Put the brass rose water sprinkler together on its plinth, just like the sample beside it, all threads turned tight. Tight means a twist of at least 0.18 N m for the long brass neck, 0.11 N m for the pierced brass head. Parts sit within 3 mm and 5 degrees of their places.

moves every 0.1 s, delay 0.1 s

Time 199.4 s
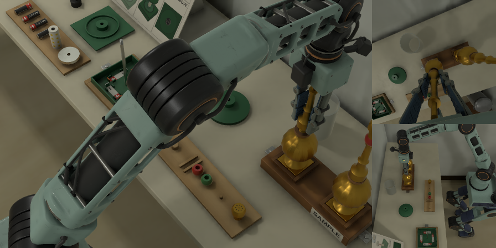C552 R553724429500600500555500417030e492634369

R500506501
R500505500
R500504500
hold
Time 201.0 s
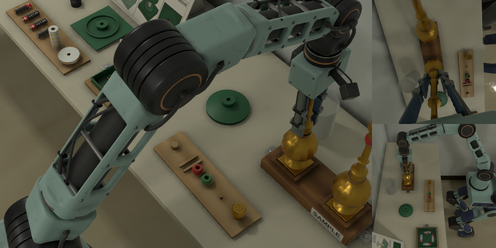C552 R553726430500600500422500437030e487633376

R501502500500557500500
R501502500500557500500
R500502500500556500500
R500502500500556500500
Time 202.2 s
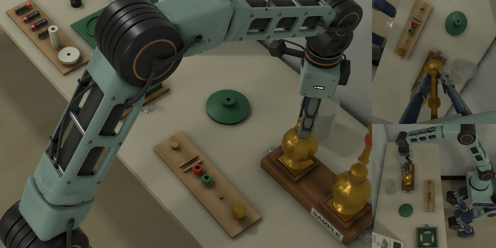C552 R553726430500600501526499597030e480632387

R500502499499556500500
R500502499499557500500
R500502499500556500500
R500502499500555500500
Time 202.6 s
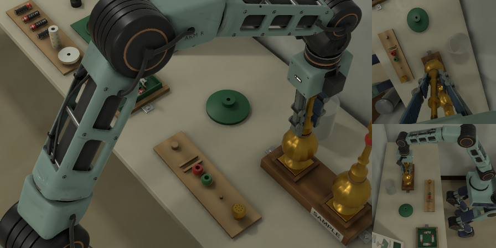C552 R553727430501600501589499546030e478633391

R500502500499556501500
R500502500499556501500
R499502500500557500500
R499502500500556500500
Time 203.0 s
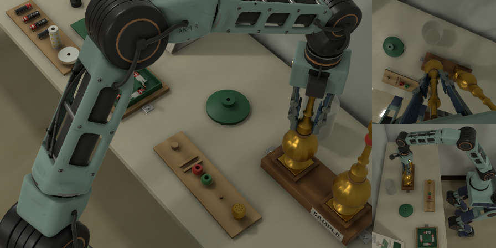C552 R553727430500600500594500465030e475634395

R500502500500554501500
R500502500500545501500
R499502500500532500513e494507516
R499502500499518500500
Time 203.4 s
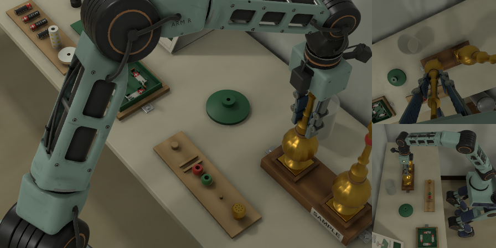C552 R553727429500600501547500412031e473635400

R500501501
hold
R500500500500496500500
R500500500500478500500
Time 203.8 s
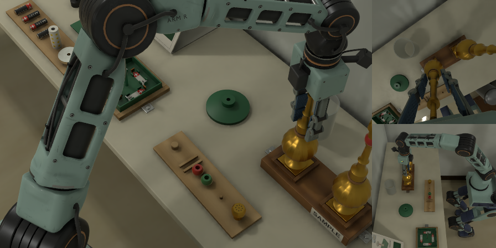C552 R553727430500600500539500408044e472637403

R500500499500459500500
R500500500500449500500
R500500500500447500500
R500500500500447501500
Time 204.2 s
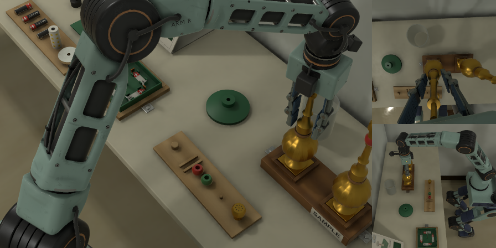C552 R553727430501600500585499447044e473635400

R500499500500448501500
R500499501501448500500
R500500500501448500500
R500500499500448500500
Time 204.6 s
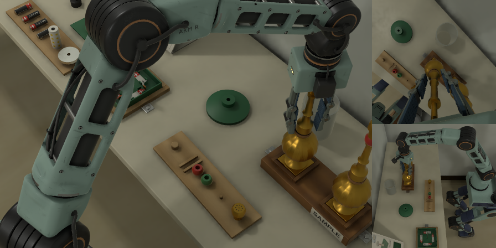C552 R553727430500600500597500523044e476634395

R500500500500448500500
R500500501500448500500
R500500500500448500500
R500500500500448500500
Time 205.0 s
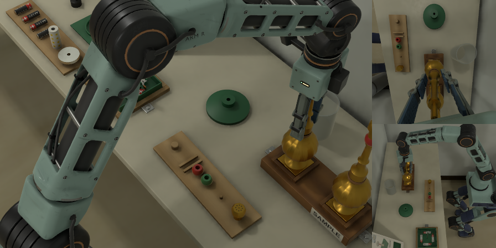C552 R553727430500600500552500585044e478633391

R500500500500448500500
R500500500500447500500
R500500500500448500500
R500500500500448500500
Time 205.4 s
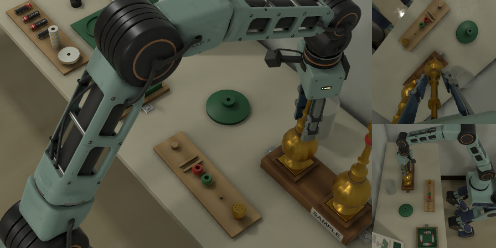C552 R553727430501600500477500597044e480632387

R500500500500448500500
R500500500500448500500
R500500500500448501500
R500500500500448501500
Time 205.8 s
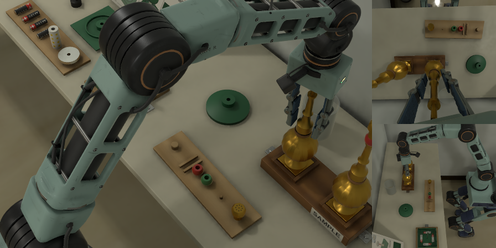C552 R553727430500600500414500552044e482632383

R500500500500448500500
R499500500500448500500
R500500500500447500500
R500500500500448500500
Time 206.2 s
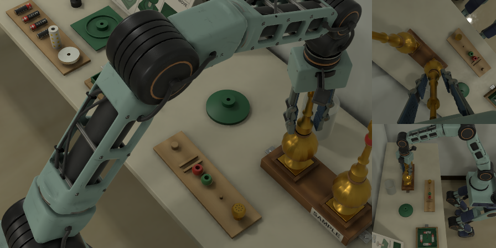C552 R553727430500600500403500475044e485632380

R500500500500448500500
R500500500500448500500e503500494
R500500500500448500500
R499500500500448500500
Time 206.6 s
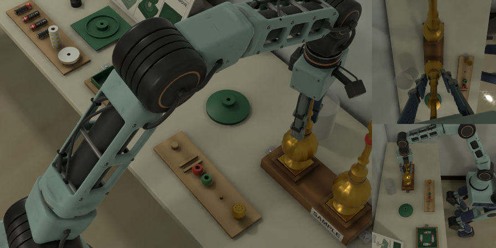C552 R553727430500600500449500414043e487633377

R500500499500448500500
R500500500501448501500
R500500501501450501500
R501500500500459500500
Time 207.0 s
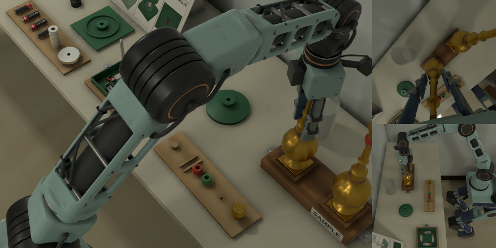C552 R553727430500600500525500403044e489633373

R500500500500471500500
R500500500500484500500
hold
hold
